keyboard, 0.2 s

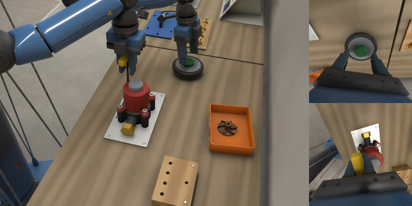R -69 561 723, 0 100 0, 94 1 -33, 22. L 129 639 900, 13 99 -9, 55 0 83, 66. Base. Camera 711, 1 70 72, 100 -2 0

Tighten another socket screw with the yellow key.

R> r1 w1 e21 x22
